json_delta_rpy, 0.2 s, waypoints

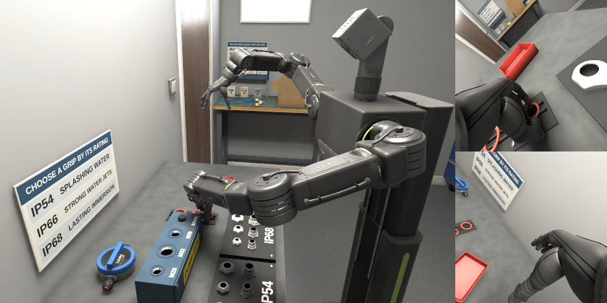R 447 -353 315, 0 0 -100, 100 0 0, 81, tips 13 -10 103, 18 89 104, 3 90 105, -11 90 102, -24 88 86. L 494 -82 -5, 0 0 -100, 17 98 0, 14, tips 14 -21 91, 14 -58 92, 5 -36 62, -8 -34 55, -18 -33 50. Base. Camera 522 782 590, -10 -92 -38, -99 10 1

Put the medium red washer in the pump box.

{"right": {"position": {"x": 0.0, "y": 0.1, "z": 0.0}, "rotation": {"roll": 0.0, "pitch": 0.1, "yaw": 0.0}}, "left": {"position": {"x": -0.6, "y": 0.1, "z": 2.2}, "rotation": {"roll": 0.0, "pitch": -0.2, "yaw": 0.2}, "grip": 0.15, "thumb": {"thumb_x": 0.0, "thumb_y": -1.4, "thumb_z": -1.1}, "index": {"index_x": 0.0, "index_y": 3.5, "index_z": -1.1}, "middle": {"middle_x": 0.0, "middle_y": 0.0, "middle_z": -3.0}, "ring": {"ring_x": 0.0, "ring_y": 0.0, "ring_z": -2.0}, "little": {"little_x": 0.0, "little_y": 0.0, "little_z": -2.0}}, "base": {"forward": 0.1, "left": -0.1, "turn_left": 0.0}}
